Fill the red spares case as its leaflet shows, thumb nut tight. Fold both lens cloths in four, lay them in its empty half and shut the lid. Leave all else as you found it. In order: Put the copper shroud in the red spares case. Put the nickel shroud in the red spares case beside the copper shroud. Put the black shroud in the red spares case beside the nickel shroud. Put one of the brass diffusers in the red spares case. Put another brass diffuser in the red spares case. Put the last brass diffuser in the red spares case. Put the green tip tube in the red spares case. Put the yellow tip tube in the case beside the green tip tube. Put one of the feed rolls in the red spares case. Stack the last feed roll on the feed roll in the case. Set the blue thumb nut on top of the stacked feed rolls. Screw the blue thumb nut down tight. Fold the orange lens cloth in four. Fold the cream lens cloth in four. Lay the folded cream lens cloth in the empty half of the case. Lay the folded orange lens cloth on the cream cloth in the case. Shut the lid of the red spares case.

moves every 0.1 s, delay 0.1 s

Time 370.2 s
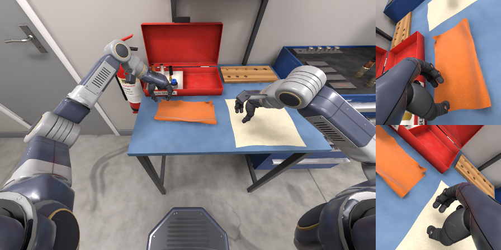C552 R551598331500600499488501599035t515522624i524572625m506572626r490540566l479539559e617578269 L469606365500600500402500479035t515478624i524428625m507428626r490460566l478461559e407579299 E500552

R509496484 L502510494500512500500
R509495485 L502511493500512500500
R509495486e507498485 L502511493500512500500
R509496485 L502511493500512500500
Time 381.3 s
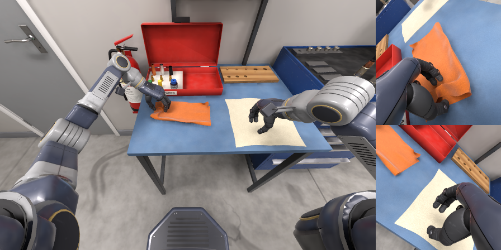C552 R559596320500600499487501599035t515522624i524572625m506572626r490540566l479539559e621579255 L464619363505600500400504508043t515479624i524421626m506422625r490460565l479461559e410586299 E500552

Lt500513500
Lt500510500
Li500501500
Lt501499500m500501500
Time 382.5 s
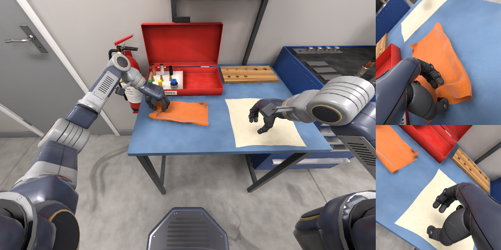C552 R559596319500600499487501599035t515522624i524572625m506572626r490540566l479539559e621579255 L463620363504600500400504508018t516467621i523433624m506434623r490460563l479461557e410586298 E500552

Lt500500501i500503500m500503501r500500497
L499501499t499509503i501499501m500499502r500500497l500500498
L499502499r500500497l500499498
Lt499506502i501500501m500500501r500499499l500499499
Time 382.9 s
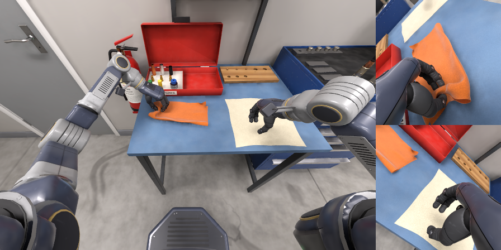C552 R559596319500600499487501599035t515522624i524572625m506572626r490540566l479539559e621579255 L464620363505600500400505508015t516466622i523436624m506436624r490460560l479461554e410586298 E500552

Lt499506502i500500501m500500501l500499501
L499503499i500499501m500499501
Lt499506502i500498501m500498501r499500503l500500503
Lt499507502i500496501m500496501r499500504l500501504
Lr500500504l500501504
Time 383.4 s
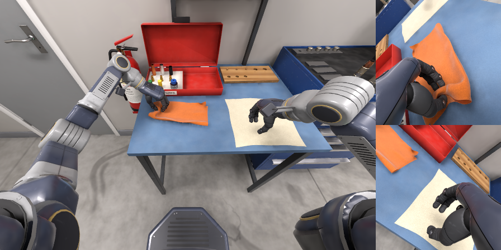C552 R559596320500600499487501599035t515522624i524572625m506572626r490540566l479539559e621579255 L464620363505600500400505508016t516467623i523436625m506436625r490459561l479460556e410586299 E500552

Lt499508501i501496500m500496500r500499503
Lt499509502i501496500m500496500r500500502l500500502
Lt499510502i501496500
Lt499511502r500501501
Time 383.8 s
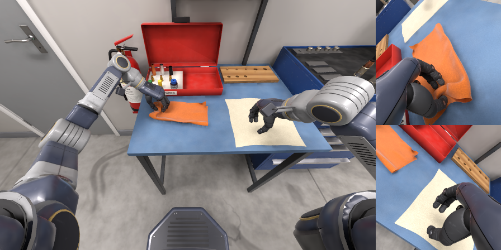C552 R559596320500600499487501599035t515522624i524572625m506572626r490540566l479539559e621579256 L464620363505600500400505508021t516468623i524432625m506432625r490459565l478461559e410586299 E500552

Lt499512502m500500501
Lt499513502i500501500m500501500
Lt499513502
Lt499513502
Lt499506501
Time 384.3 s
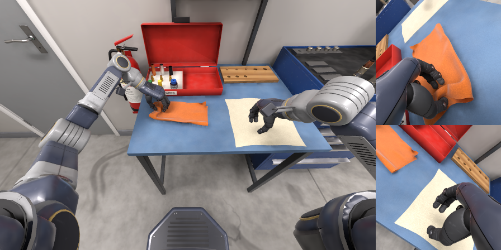C552 R558596320500600499487501599035t515522624i524572625m506572626r490540566l479539559e621579256 L464620363505600500400505508025t515472623i524432625m506432625r490460566l478461560e410586299 E500552

L497503499t500494499i499504499m500505498r500500499l501500499
Lt501483496i499509498m500510497r500500497l501500497
Lt503475491i498512496m499513495
Lt502480493r500500497l501500497
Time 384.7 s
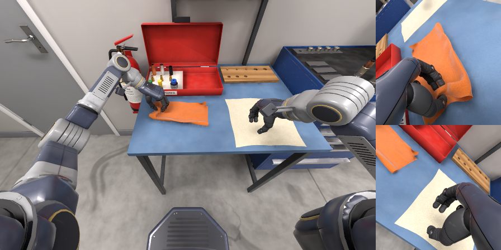C552 R559596320500600499487501599035t515522624i524572625m506572626r490540566l479539559e621579255 L463620363504600500400504508009t516463622i523438624m506439623r490460564l479461558e410586298 E500552

Lt501493498i499505499m500504499r500500497l501500497
L500501499t500502502i500501501m500500501
Lt499505503i501500502m501499502r500500497l500500498
L500502499t499506503r500499497l500500498
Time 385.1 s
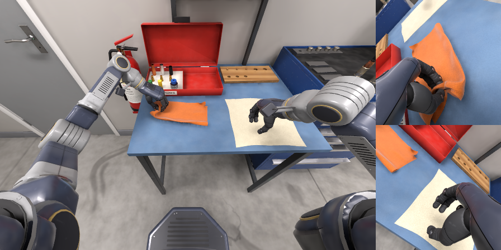C552 R559596319500600499487501599035t515522624i524572625m506572626r490540566l479539559e621579255 L464620363505600500400505508001t516457621i523441623m506442623r490460560l479461555e410586298 E500552

L499503499t499505502
Lm500500501
Lt500505502i500497501m500499501r500500502l500500502
Lt499506502i501497501r500501504l500499504
Lt499507502m500498501r500500507l500500505
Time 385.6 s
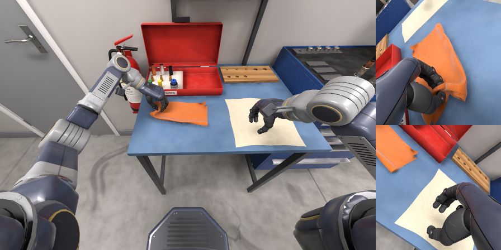C552 R559596320500600499487501599035t515522624i524572625m506572626r490540566l479539559e621579255 L464620363505600500400505508003t516460622i523442624m506441624r490460559l479461554e410586298 E500552

Lt499502502i501501501m500503501l500500505
L499503499
Li500502501m500503501
Lt500499501i500503500m500505500
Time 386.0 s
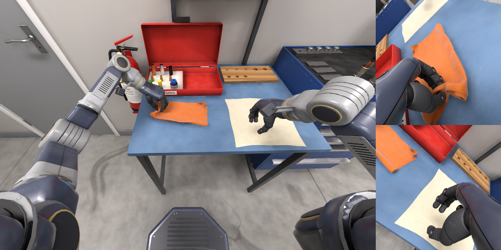C552 R559596320500600499487501599035t515522624i524572625m506572626r490540566l479539559e621579256 L464620363505600500400505508003t515460623i524442625m506443625r490459565l478461560e410586299 E500552

Lt500498501i500504500m500505500
Li500505500m500505500
L499504499t500496500i500505500
L498504499t500501500i500506500m500501499
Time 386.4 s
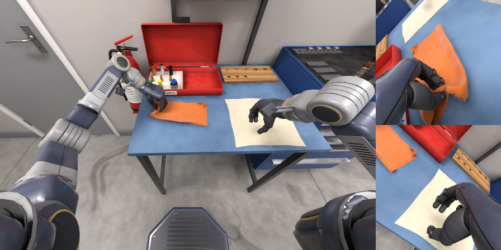C552 R559596320500600499487501599035t515522624i524572625m506572626r490540566l479539559e621579256 L464619363505600500400505508000t515460625i524445626m507445626r490459566l478461560e410586299 E500552

L498504499i499507499
Lt501489496i498506497m499507497l501500499
L498503499t502478492i496510495m499511495r500500497l501500497
Lt503469486i496513493m498515492
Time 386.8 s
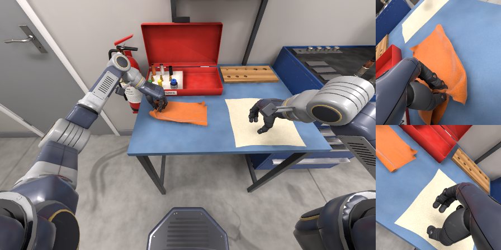C552 R559596320500600499487501599035t515522624i524572625m506572626r490540566l479539559e621579256 L464619363505600500400505508000t515461625i524449626m507446625r490459566l479461560e410586299 E500552

Lr500500497
Lt504469485i496514493m497515492r500500497l500500498
Lt503469486i494513494l500500498
L499502499i493512495r500500497l500500498
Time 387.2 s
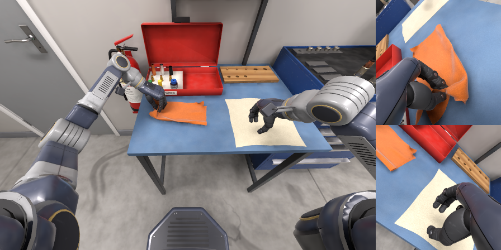C552 R559596320500600499487501599035t515522624i524572625m506572626r490540566l479539559e621579255 L464619363505600500400505508000t515460625i527450625m509448625r490459562l479460557e410586298 E500552

Lr500500497l501499498
Li496514494l501499498
Lr499499497l500499498
Ll500500498
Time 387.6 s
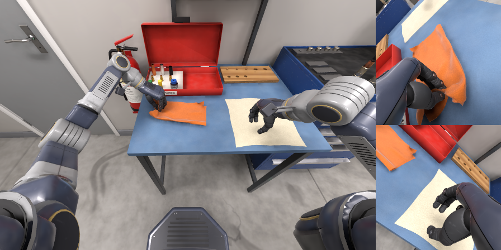C552 R559596320500600499487501599035t515522624i524572625m506572626r490540566l479539559e621579255 L464619363505600500400505508000t513458624i524449626m506449625r491459558l479460553e410586298 E500552

Ll500500498
Lr500499499l500499499
Ll500499499
L500499499r500498499
L500498499
L500497499
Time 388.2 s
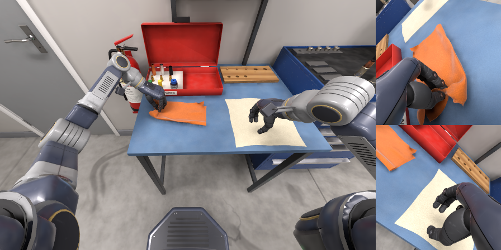C552 R559596319500600499487501599035t515522624i524572625m506572626r490540566l479539559e621579255 L464619363504600500400504508000t514458624i525449626m506449625r490457556l478458551e410586298 E500552

L501495498
L501493498
L501493499
L502494499
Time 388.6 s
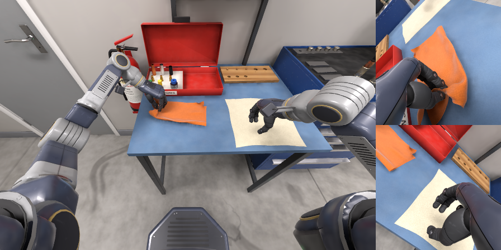C552 R559596319500600499487501599035t515522624i524572625m506572626r490540566l479539559e621579255 L464617362504600500400504508000t514458624i525449626m506449625r490457556l478458551e410585299 E500552

L503493499
L504491499
L504490499
L504489498
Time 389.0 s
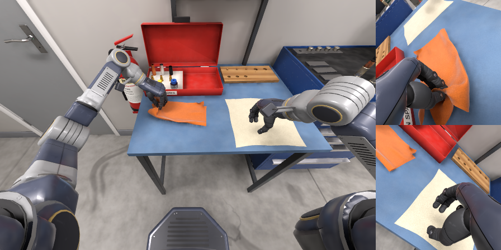C552 R559596319500600499487501599035t515522624i524572625m506572626r490540566l479539559e621579255 L466614362504600500400504508000t514458624i525449626m506449625r490457556l478458551e411584300 E500552

L504489498
L504490499
L505491499
L504491499
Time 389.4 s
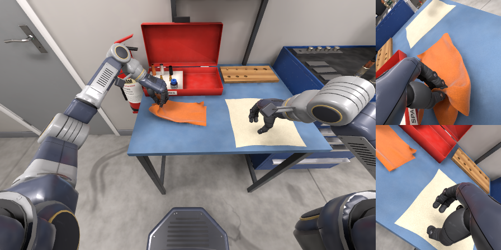C552 R559596319500600499487501599035t515522624i524572625m506572626r490540566l479539559e621579255 L467610362504600500400504508000t514458624i525449626m506449625r490457556l478458551e412582301 E500552

L502494499
hold
hold
hold
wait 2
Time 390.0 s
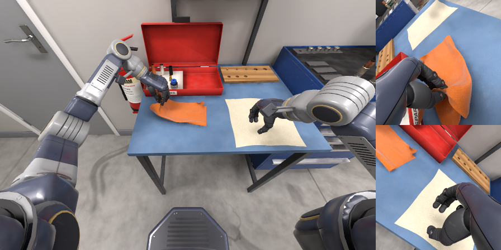C552 R559596319500600499487501599035t515522624i524572625m506572626r490540566l479539559e621579255 L468608362504600500400504508000t514458624i525449626m506449625r490457556l478458551e412581301 E500552

L499500498
hold
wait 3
L497503499
L494507499
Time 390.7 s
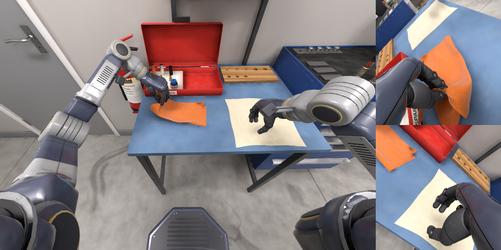C552 R559596319500600499487501599035t515522624i524572625m506572626r490540566l479539559e621579255 L468609362504600500400504508000t514458624i525449626m506449625r490457556l478458551e412582301 E500552

L493509500
L493509500
L494510499
L494509499
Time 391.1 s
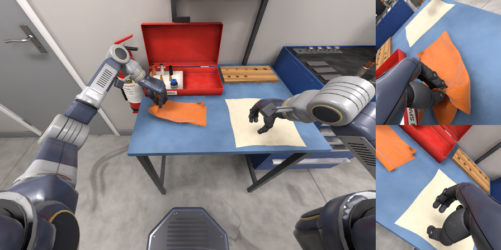C552 R559596319500600499487501599035t515522624i524572625m506572626r490540566l479539559e621579255 L465612362505600500400505508000t514458624i525449626m506449625r490457556l478458551e411583300 E500552

L495507499
L495506499
L496506500
L496505500e499498501
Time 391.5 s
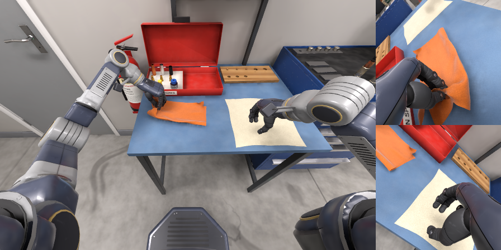C552 R559596319500600499487501599035t515522624i524572625m506572626r490540566l479539559e621579255 L463616363505600500400504508000t514458624i525449626m506449625r490457556l478458551e410585299 E500552

L496505499
L496504499
L498503499
hold
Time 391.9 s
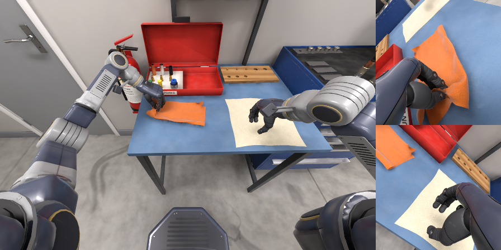C552 R559596319500600499487501599035t515522624i524572625m506572626r490540566l479539559e621579255 L462618363504600500400504508000t514458624i525449626m506449625r490457556l478458551e410585298 E500552

hold
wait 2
Lt504472487i495513494m499513493
Lt503484492i497504497m500504496r500501502l500501501
Lt501508499i500488500m501487500r500502506l500501503
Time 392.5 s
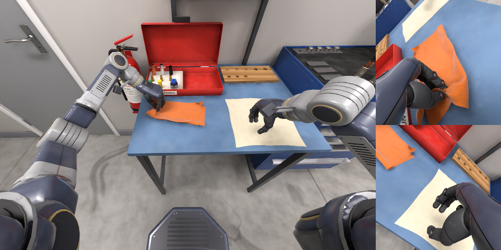C552 R559596319500600499487501599035t515522624i524572625m506572626r490540566l479539559e621579255 L462618363504600500400504508000t514457624i524448626m504449625r490457556l478459551e410585298 E500552

Lt502522500i500477500m502479500r500501506l501503506
Lt500529501i501476500m500481501r500502508l501502507
Lt500521501i499484500m500484501r500501505
Lt500509500r500501503
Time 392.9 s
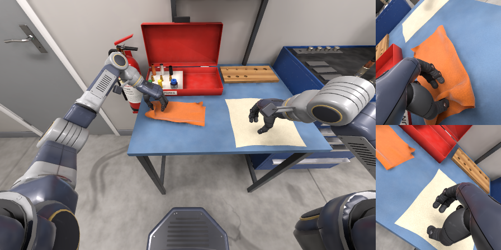C552 R559596319500600499487501599035t515522624i524572625m506572626r490540566l479539559e621579255 L462618363504600500400504508037t515479624i525426626m506429625r490460564l479461558e410585298 E500552

Lt500502500i499499500r500500501
Lm500499500
hold
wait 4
L500499499500500504500
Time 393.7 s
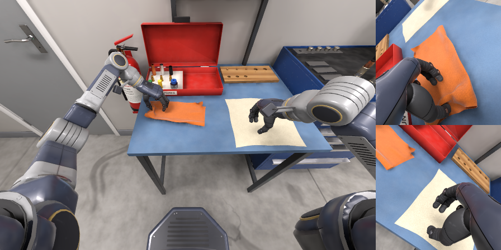C552 R559596319500600499487501599035t515522624i524572625m506572626r490540566l479539559e621579255 L462618363504600500400504508046t515484624i524423625m506423625r490460566l479461559e410585298 E500552

L501499499500500508500
L502499498500500510500
L501499498501500509500
L500499499501500506500
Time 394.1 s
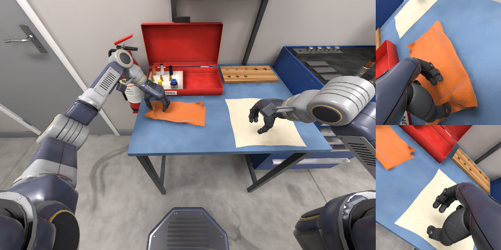C552 R559596319500600499487501599035t515522624i524572625m506572626r490540566l479539559e621579255 L462618363493600500401493508046t515484624i524423625m506423625r490460566l479461559e411583300 E500552

L500499499
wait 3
L500500499
hold
L499501499
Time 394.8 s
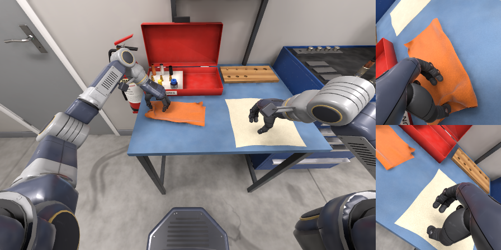C552 R559596319500600499487501599035t515522624i524572625m506572626r490540566l479539559e621579255 L462618363489599501401489508046t515484624i524423625m506423625r490460566l479461559e411582300 E500552

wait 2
L500500499
L500501499
hold
L499501499
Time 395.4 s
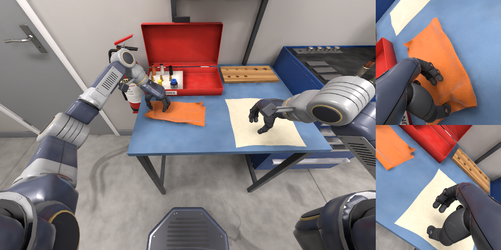C552 R559596319500600499487501599035t515522624i524572625m506572626r490540566l479539559e621579255 L462619363490599501401490508046t515484624i524423625m506423625r490460566l479461559e411582300 E500552

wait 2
L498502498
L495501495500499500500
L492501493
L491501493500498501500
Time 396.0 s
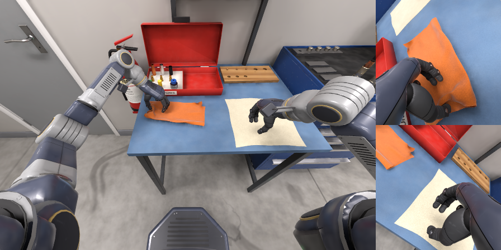C552 R559596319500600499487501599035t515522624i524572625m506572626r490540566l479539559e621579255 L460619361490600500401490507046t515484624i524423625m506423625r490460566l479461559e409583299 E500552

L491501493500498501500m500499500
L492501493500498501500
L492500493
L491500493500499500500
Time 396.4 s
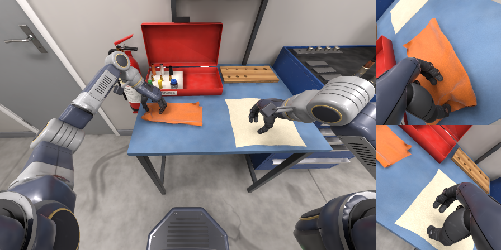C552 R559596319500600499487501599035t515522624i524572625m506572626r490540566l479539559e621579255 L457619359489599500401489504047t515484624i524423625m506422625r490460566l479461559e406585297 E500552

L491501493500498500500
L492501493
L492500493500498501500m500501500
L492500493
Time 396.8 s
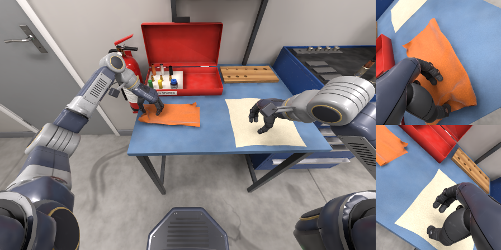C552 R559596319500600499487501599035t515522624i524572625m506572626r490540566l479539559e621579255 L454619357490599500401490502047t515484624i524422625m506422625r490460566l479461559e404586294 E500552

L492500493500498500500
L492500493
L494500495500499500500
L497500497
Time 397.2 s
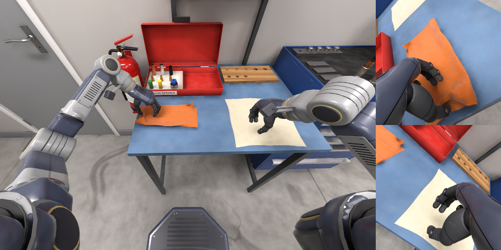C552 R559596319500600499487501599035t515522624i524572625m506572626r490540566l479539559e621579255 L451619354490599500401490500046t515484624i524422625m506423625r490460566l479461559e401588291 E500552

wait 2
L499500499
L496500497
L493500495
L492500495500499500500i500501500
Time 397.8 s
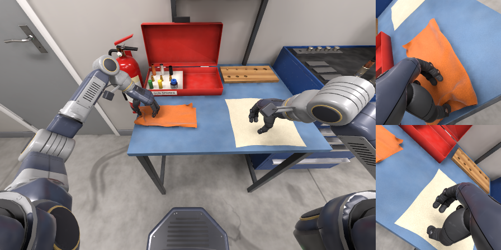C552 R559596319500600499487501599035t515522624i524572625m506572626r490540566l479539559e621579255 L450619353490599500401490499046t515484624i524423625m506423625r490460566l479461559e401588290 E500552

L491500495
L492499495500499501500
L492499495
L492500495500499500500
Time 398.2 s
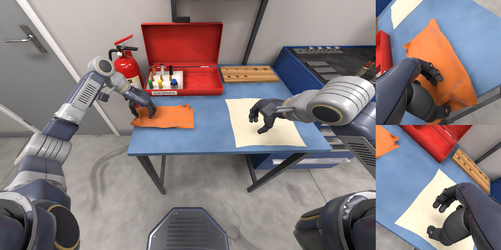C552 R559596319500600499487501599035t515522624i524572625m506572626r490540566l479539559e621579255 L447618352489599499401489498046t515484624i524423625m506423625r490460566l479461559e399589288 E500552

L492500495
L492500495500499500500
L491501495i500499500
L491502495500499500500
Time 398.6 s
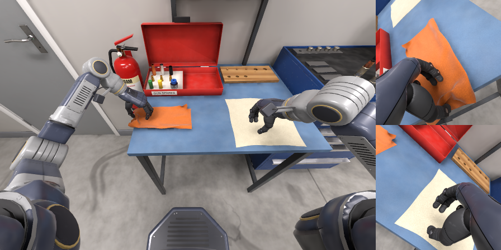C552 R559596319500600499487501599035t515522624i524572625m506572626r490540566l479539559e621579255 L443619350489599499401489496046t515484624i524423625m506423625r490460566l479461559e396590285 E500552

L491502495
L491501495500499501500
L492501495i500501500m500499500
L495501496
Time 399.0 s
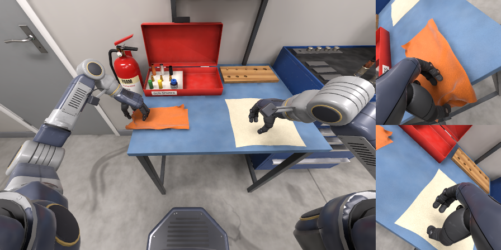C552 R559596320500600499487501599035t515522624i524572625m506572626r490540566l479539559e621579255 L440619348489599499401489495046t515484624i524422625m506423625r490460566l479461559e395591284 E500552

hold
hold
hold
Li501501500
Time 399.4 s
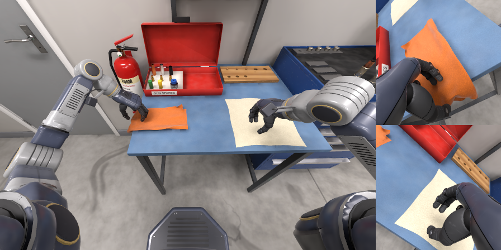C552 R559596320500600499487501599035t515522624i524572625m506572626r490540566l479539559e621579255 L439619347489599499401489495047t515484624i523422625m506422625r490460566l479461559e394591283 E500552

Lm500501500
hold
Li500501500
hold
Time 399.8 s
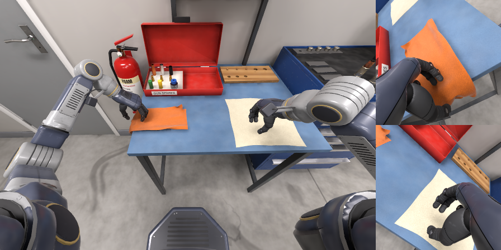C552 R559596320500600499487501599035t515522624i524572625m506572626r490540566l479539559e621579255 L439619347489599499401489495046t515484624i524423625m506423625r490460566l479461559e394591283 E500552

hold
L498494499t500504500i500496500m500495500
L497489499t500512500i500486500m500484500
L497486499t500520500i499481500m500478500
L497486499501500499500m500484500
